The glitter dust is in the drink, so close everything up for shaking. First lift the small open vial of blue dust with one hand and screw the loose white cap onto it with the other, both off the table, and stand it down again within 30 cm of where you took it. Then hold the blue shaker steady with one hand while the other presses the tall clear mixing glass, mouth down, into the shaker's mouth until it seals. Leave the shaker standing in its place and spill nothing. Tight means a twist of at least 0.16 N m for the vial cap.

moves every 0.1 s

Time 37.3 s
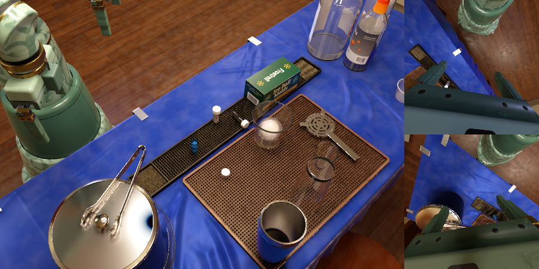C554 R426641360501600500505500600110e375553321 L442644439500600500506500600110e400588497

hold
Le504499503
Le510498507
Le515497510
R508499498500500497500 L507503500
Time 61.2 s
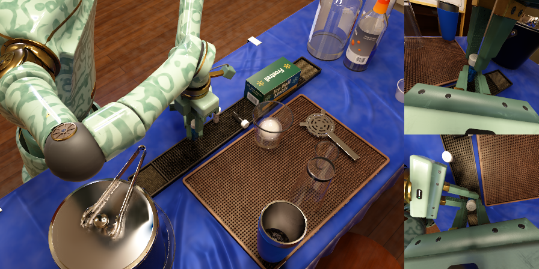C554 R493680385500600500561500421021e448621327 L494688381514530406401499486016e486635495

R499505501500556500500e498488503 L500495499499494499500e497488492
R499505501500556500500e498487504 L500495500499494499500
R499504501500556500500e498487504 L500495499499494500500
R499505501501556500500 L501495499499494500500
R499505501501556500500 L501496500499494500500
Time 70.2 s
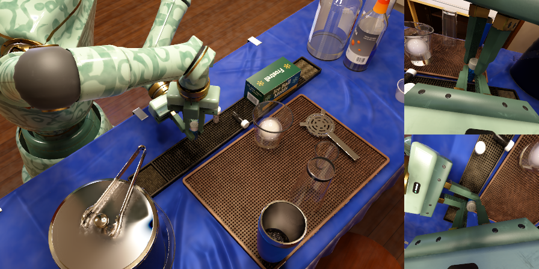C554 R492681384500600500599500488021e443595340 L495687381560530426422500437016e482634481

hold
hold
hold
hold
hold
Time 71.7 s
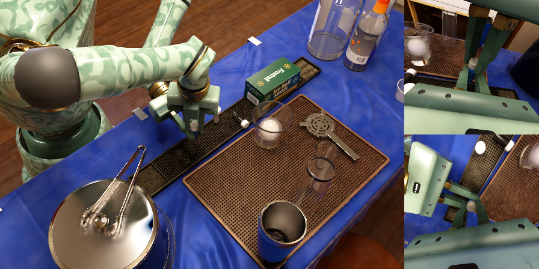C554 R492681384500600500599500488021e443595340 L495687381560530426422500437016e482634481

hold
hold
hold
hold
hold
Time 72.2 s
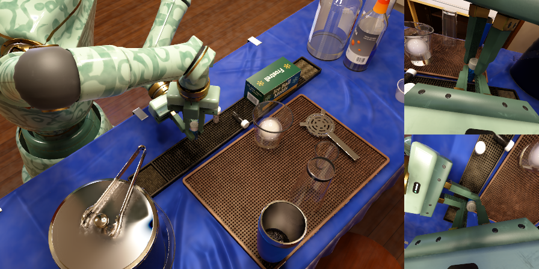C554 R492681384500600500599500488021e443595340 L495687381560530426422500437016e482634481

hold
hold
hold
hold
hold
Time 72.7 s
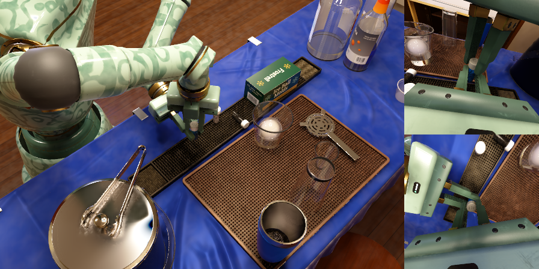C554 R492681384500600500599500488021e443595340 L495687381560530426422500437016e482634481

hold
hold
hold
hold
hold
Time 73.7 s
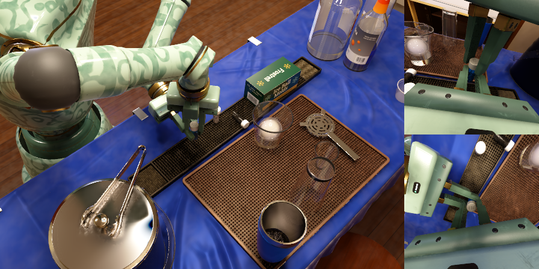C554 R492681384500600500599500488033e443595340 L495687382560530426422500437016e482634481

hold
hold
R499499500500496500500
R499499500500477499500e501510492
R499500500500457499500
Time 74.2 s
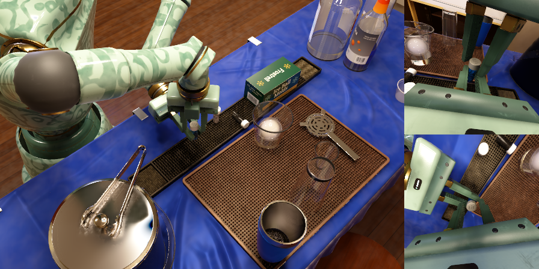C554 R492681385500600501600500501034e443596339 L495687382560529426422500437016e483634481

R499500500499447499500e504522485
R500500500499445500500
R500500500500445500500
R500499500500444500500e502518488
R499499500500444499500
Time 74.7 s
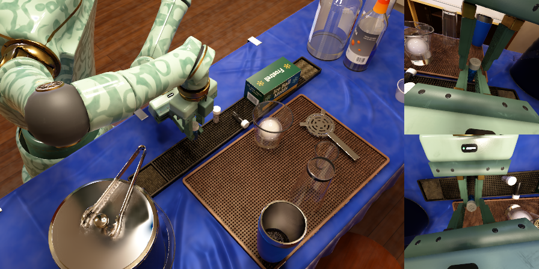C554 R492681385500600500554500584034e445607332 L495687382560529426422500437016e483634481

R499500500500445499500e503519491
R499500500500445500500
R499500500500445500500e503516494
R499499500500444500500
R499500500500448499500e503516495
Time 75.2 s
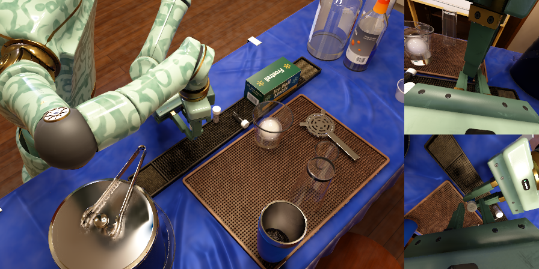C554 R492681384500600501458499591034e446615328 L495687382560529426422500437016e483634481

R500500500500467499500
R499500500500487500500
hold
hold
R499500499499501500466
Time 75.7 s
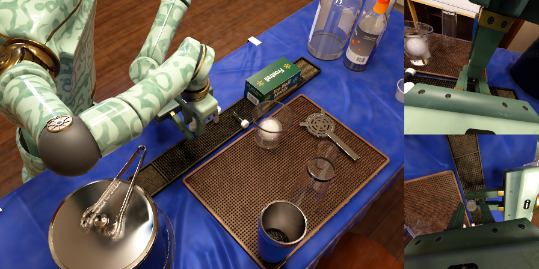C554 R492681385500600501433499574034e447618327 L495687381560530426422500437016e482634481

hold
hold
hold
R499499500500504500500
R499499500500523500500
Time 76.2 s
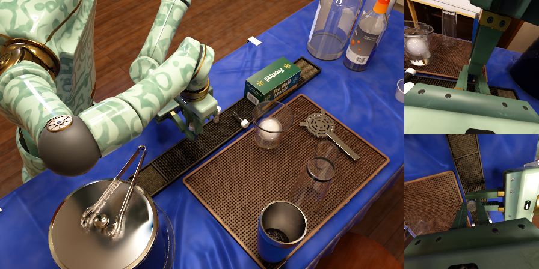C554 R492681384500600501435500576020e447618327 L495687381560530425422500437016e482634481

R499499500500544500500e498490503
R499499500500555501500
R500499500500557501500
R500499500500558501500e497481508
R499499501500558500500
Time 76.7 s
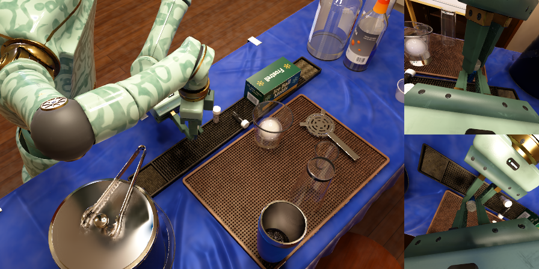C554 R492681384500600500518500598020e446610330 L495687381559529425421500438018e483634482

R499499500500559500500e497484508
R499498500500558500500
R500499500500558500500
R501499500500558500500e497480513
R500499501500558500500
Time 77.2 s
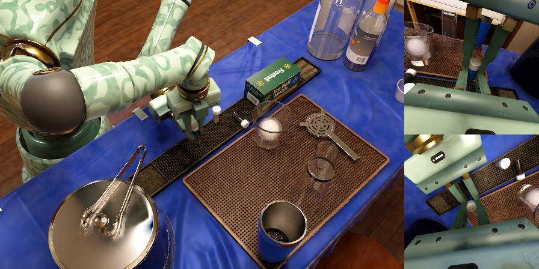C554 R492681384499600500594501535020e444600336 L495687382560529425422500438017e483634482

R499499501500554500500e496482512
R500498500500535499500 L499500500500498501500
R500498500500514499500
R500499500
hold
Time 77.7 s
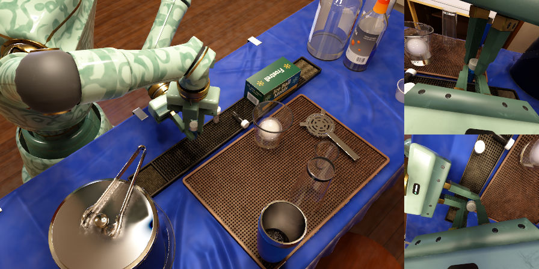C554 R492681384499600500599501485020e444596340 L495687382560529425422500437016e483634481

hold
hold
hold
hold
hold
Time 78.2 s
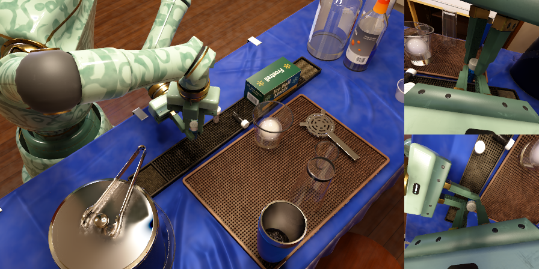C554 R492681384499600500599501486020e444596340 L495687382560529426422500437016e483634481

hold
hold
hold
hold
hold
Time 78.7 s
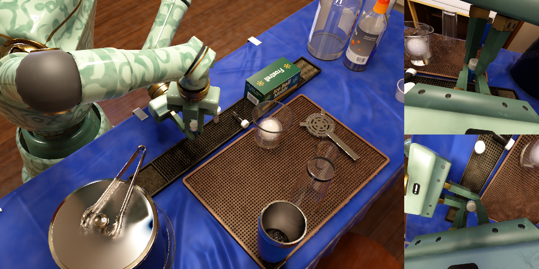C554 R492681384499600500599501486020e444596340 L495687382560529426422500437016e483634481

hold
hold
hold
hold
hold
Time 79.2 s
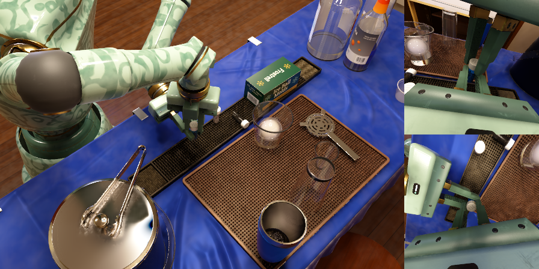C554 R492681384499600500599501486020e444596340 L495687382560529426422500437016e483634481

hold
hold
hold
hold
hold
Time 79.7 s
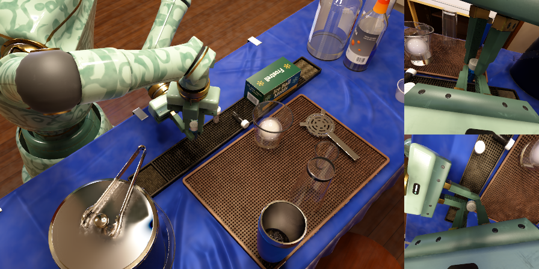C554 R492681384499600500599501486020e444596340 L495687382560529426422500437016e483634481

hold
hold
hold
hold
hold
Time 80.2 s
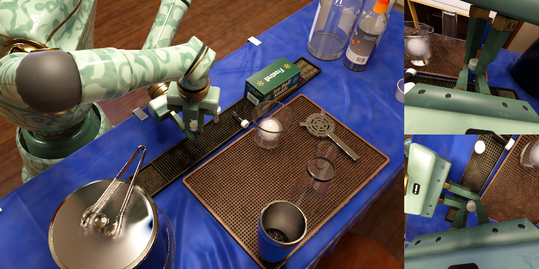C554 R492681384499600500599501486020e444596340 L495687382560529426422500437016e483634481

hold
hold
hold
hold
hold
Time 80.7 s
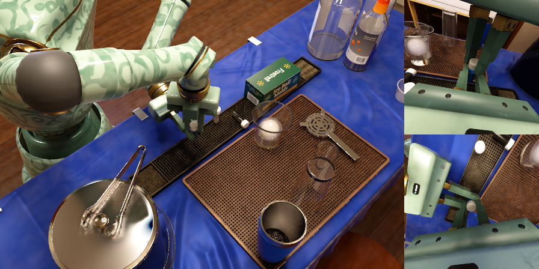C554 R492681384499600500599501486020e444596340 L495687382560529426422500437016e483634481

hold
hold
hold
hold
hold
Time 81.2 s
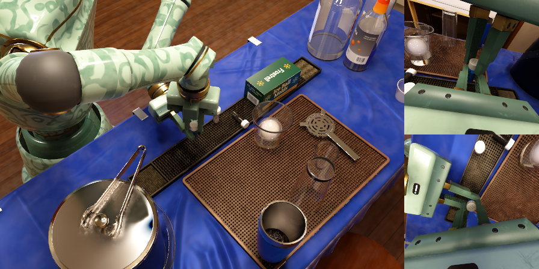C554 R492681384499600500599501486020e444596340 L495687382560529426422500437016e483634481

hold
hold
hold
hold
hold
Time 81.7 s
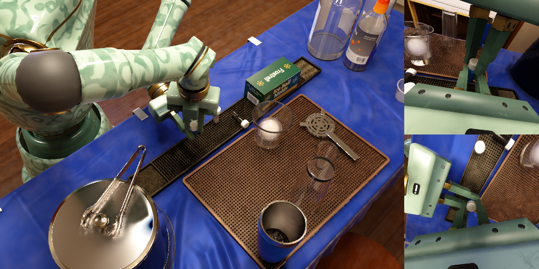C554 R492681384499600500599501486020e444596340 L495687382560529426422500437016e483634481

hold
hold
hold
hold
hold
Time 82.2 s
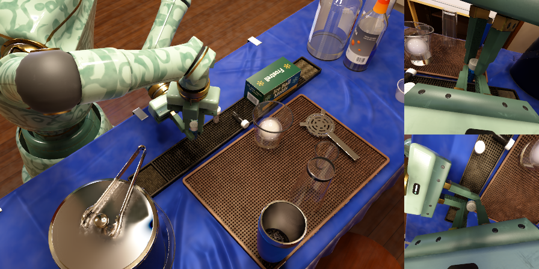C554 R492681384499600500599501486020e444596340 L495687382560529426422500437016e483634481

hold
hold
hold
hold
hold
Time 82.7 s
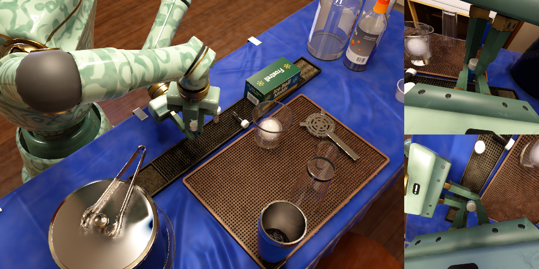C554 R492681384499600500599501486020e444596340 L495687382560529426422500437016e483634481

hold
hold
hold
hold
hold
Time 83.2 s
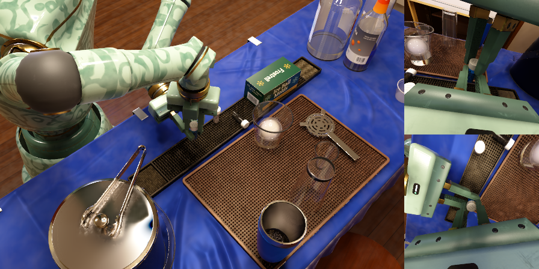C554 R492681384499600500599501486020e444596340 L495687382560529426422500437016e483634481

hold
hold
hold
hold
hold
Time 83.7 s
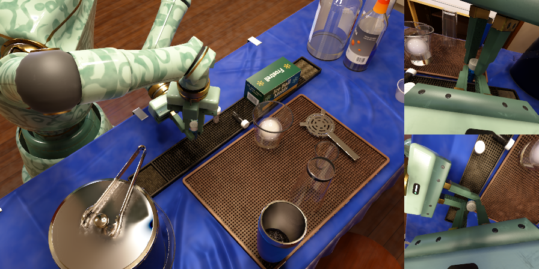C554 R492681384499600500599501486020e444596340 L495687382560529426422500437016e483634481

hold
hold
hold
hold
hold
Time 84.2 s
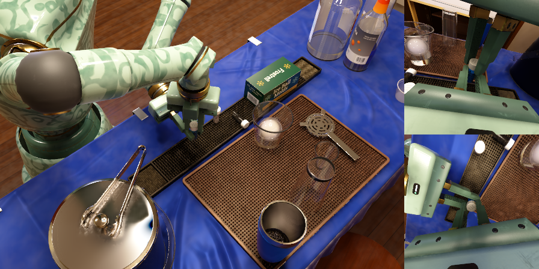C554 R492681384499600500599501486020e444596340 L495687382560529426422500437016e483634481

hold
hold
hold
hold
hold
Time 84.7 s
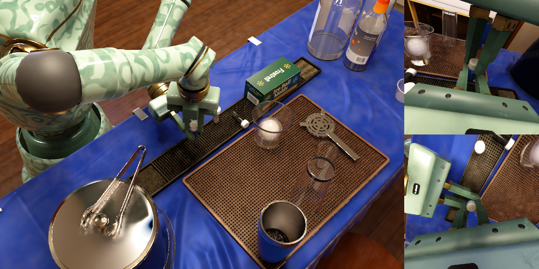C554 R492681384499600500599501486020e444596340 L495687382560529426422500437016e483634481

hold
hold
hold
hold
hold
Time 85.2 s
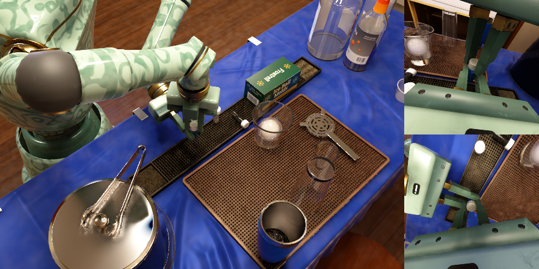C554 R492681384499600500599501486020e444596340 L495687382560529426422500437016e483634481

hold
hold
hold
hold
hold
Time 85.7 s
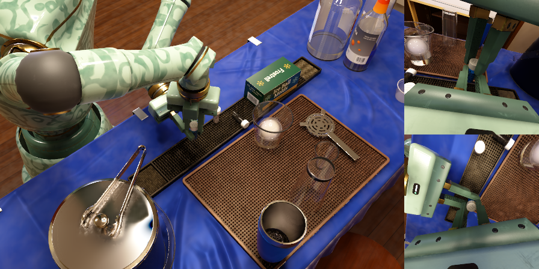C554 R492681384499600500599501486020e444596340 L495687382560529426422500437016e483634481

hold
hold
hold
hold
hold
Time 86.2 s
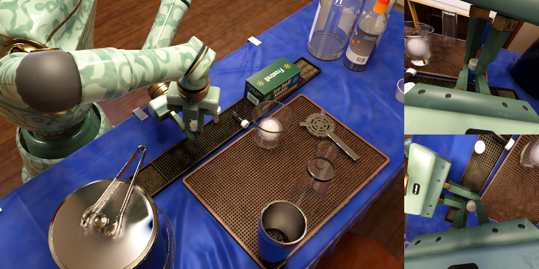C554 R492681384499600500599501485020e444596340 L495687382560529426422500437016e483634481

hold
hold
hold
hold
hold
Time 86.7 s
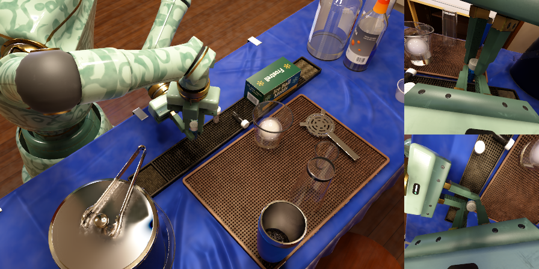C554 R492681384499600500599501485020e444596340 L495687382560529426422500437016e483634481

R500498500500501499524
hold
hold
hold
hold
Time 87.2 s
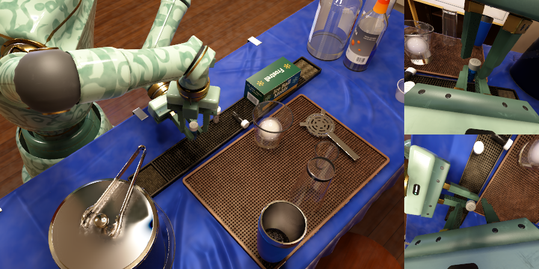C554 R492681384500600500599500485044e443595340 L495687382560530426422500437016e483634481

R499492501
R499482501
R502474499498493497500
R504473498496483494500
R508473496493472491500 L500505500500503500500
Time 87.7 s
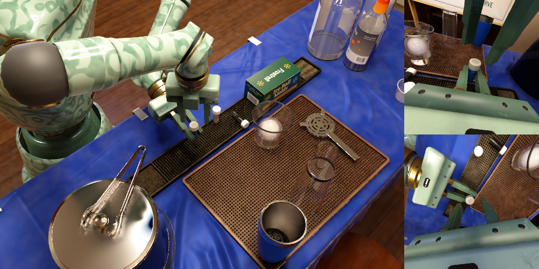C554 R493672384504600498600496496044e440592340 L495687382560530426422500437016e483634481

R512472495489462487540e489501491 L500512500500505500500
R517472493485456486540e492503491 L500519500500508500500
R521472491481454487540e495504493 L499525500500510500500
R524474490477455489522e499505494 L498523500500508500500
R526476489475455490500e501509492 L498519500500505500500e502519505
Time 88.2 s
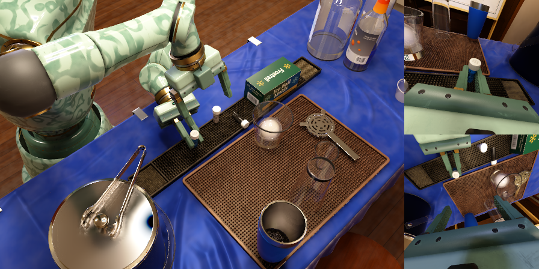C554 R502658380533593484572486568100e436594336 L495697381550530419415500447016e484640484

R528479487473456491500e503510492 L499513500e501518505
R530482485471457493500e505512492 L499510500500501500528e501517505
R532487485468459495500e508514494 L500506501
R533493484465461496500e510516494 L499503501
R532499484463462498500e510517494 L499500500
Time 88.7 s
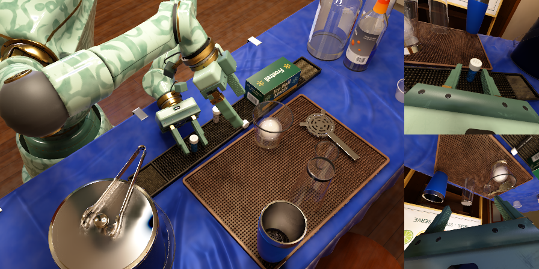C554 R519650373559576474504530595100e439600332 L495702382548530418414500449044e484647486

R531503484462463500500e510519493 L499499500
R530509483461465502500 L496496506
R529513484459467503500 L492490514
R526518485458468505500 L492480518
R523521486457469507500e510515499 L494469518500503500540
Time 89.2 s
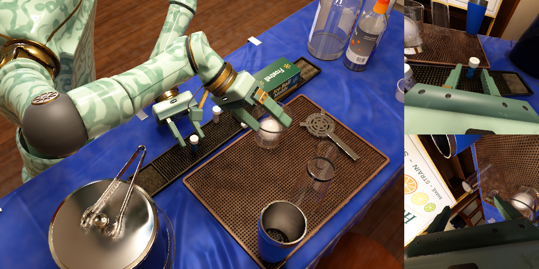C554 R535655365575558468455580539100e444609330 L492698386548530418414500449044e486644490

R521524486457471508500e510514500 L499458517500505500540
R519526488456472509500e510512501 L505450516500507500537
R517528489456473510500e510509503 L510445516499508500500
R515529490455474511500e512508506 L514445516499508500500
R514530491455475512500e513507508 L516446516500508499500
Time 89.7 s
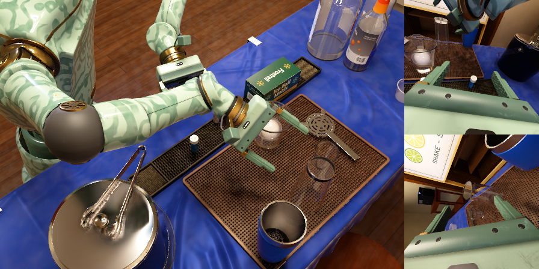C554 R545668359583545467445566449100e450615331 L496673395539529413409499459096e485621505

R513529491456477512500e512511505 L517446516500508499500
R511527491461480510500e512513504 L518447517500508500500
R509526493468483509500e510513504 L519448517500508500500
R507522495476488507500e507514501 L520449516499508500500
R505515496483492504500e505512500 L521448516499508500500
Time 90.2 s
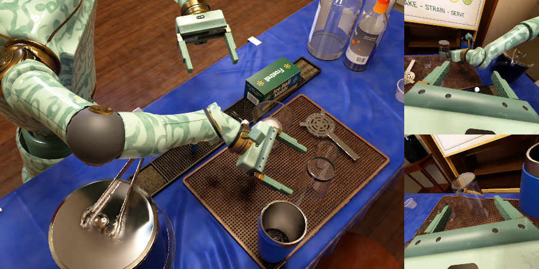C554 R551682355587538469463509408100e456621334 L506646403526529408404500473096e477606521

R503508497490495502500e503508500 L522449516500508500500
R501503499 L523450516500507500500
L524451514499507500500
L525455512499507500500
L523468505499505500500
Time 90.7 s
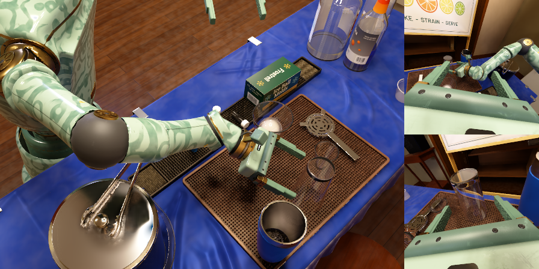C554 R552685354588537470467500406100e456623334 L518620411514528405401500486096e474602526

L518483496
L511494494500501500500
hold
hold
hold
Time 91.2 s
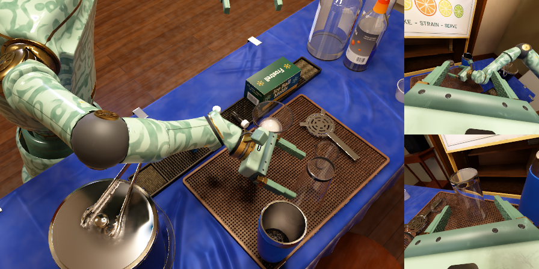C554 R552685354588537470467501406100e456623334 L524616410511528405401500488096e475603521

hold
hold
hold
R499498500 L498499499
hold
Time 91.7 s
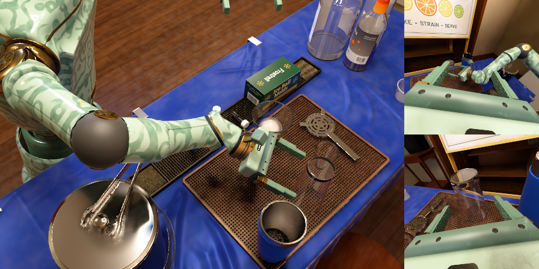C554 R552684354588537470467501406100e456623334 L524616410511528405401500488096e475603521

hold
hold
hold
hold
hold
